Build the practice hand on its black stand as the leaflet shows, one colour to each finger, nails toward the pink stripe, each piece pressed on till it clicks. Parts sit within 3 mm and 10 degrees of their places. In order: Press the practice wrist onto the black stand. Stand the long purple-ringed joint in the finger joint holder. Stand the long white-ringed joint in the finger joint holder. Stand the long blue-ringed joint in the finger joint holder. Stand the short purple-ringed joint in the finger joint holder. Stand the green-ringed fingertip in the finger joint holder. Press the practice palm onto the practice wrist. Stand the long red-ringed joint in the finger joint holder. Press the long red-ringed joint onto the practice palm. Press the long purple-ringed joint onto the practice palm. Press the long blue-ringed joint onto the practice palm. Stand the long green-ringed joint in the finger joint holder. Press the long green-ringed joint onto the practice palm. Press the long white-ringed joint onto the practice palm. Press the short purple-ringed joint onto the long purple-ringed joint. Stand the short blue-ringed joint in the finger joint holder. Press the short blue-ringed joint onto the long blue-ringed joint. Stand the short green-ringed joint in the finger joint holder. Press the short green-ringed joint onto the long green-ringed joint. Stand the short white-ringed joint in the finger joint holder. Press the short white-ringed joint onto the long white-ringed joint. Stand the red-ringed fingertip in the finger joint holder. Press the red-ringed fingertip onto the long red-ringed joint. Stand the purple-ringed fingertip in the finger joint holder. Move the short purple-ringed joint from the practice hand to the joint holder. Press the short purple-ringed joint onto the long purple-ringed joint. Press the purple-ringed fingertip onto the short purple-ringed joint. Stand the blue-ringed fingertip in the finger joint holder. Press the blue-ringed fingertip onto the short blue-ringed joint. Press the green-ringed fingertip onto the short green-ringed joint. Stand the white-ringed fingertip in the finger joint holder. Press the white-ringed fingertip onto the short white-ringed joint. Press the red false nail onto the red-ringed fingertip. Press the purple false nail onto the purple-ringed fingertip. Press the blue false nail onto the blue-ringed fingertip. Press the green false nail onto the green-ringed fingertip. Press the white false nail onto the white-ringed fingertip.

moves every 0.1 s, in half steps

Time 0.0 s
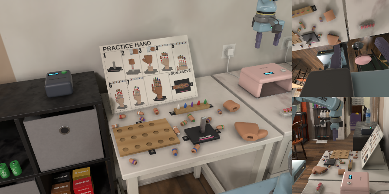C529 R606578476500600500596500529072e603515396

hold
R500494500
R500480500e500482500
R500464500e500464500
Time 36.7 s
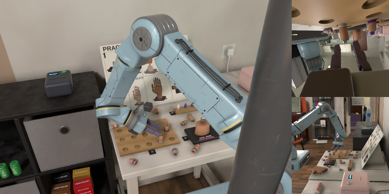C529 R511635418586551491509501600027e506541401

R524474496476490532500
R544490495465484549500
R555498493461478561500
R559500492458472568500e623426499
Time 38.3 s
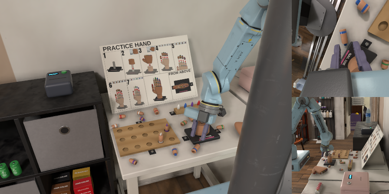C529 R546638413477591466419501559027e582517405

R506518498498498508500e525518520
R500508500e505508508
R500502500500500500500
R500500500
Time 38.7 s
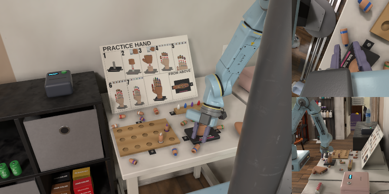C529 R546640413476591466419500559027e586520408

hold
hold
R496504498
R492512495500502500500
R489524490
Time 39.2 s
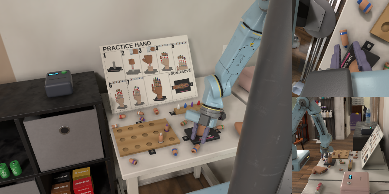C529 R545641413475591466420501559027e585520409

R490532488
R492528488
R496518493500500500484
R498508497
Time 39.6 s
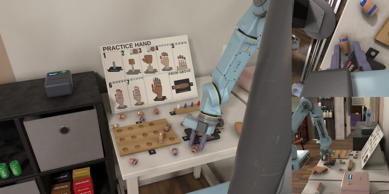C529 R544647410475591466420501560026e584525414

hold
hold
hold
hold
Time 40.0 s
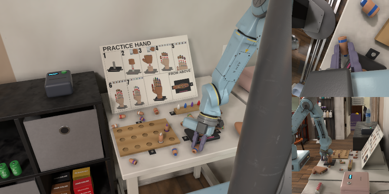C529 R544647410475591466420501560016e584525414

R500498500500500500492
R500488500
R497472499
R492452498501504494500
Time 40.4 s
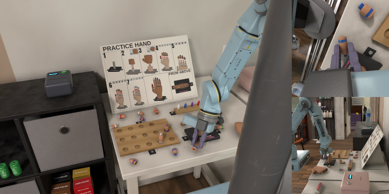C529 R543643410476591466420501560015e584522411

R483440499500508486500
R464456500501512473500
R450482499502516463500e405478478
R441494498503518457500e402494489
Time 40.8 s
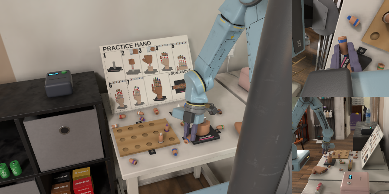C529 R536635410490594468427514567015e569514402

R440496499507520455500e402502492
R435498499509522451500e401510495
R435500499512522452500e406520502
R430502498516522447500e402532507
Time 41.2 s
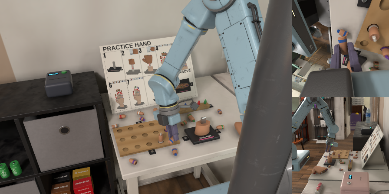C529 R521635410523594475450534580015e549516401

R422502498518526443500e397546514
R418500499521526441500e387556509
R420500497526524440500e376562493
R420502497527522442500
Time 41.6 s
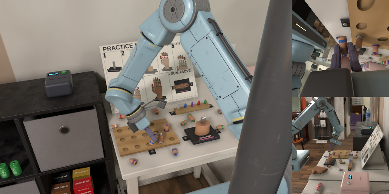C529 R504635409558580482482533593015e524527402

R420502497529520443500
R421502499532518446500
R424502497531516449500
R431508497530514452500
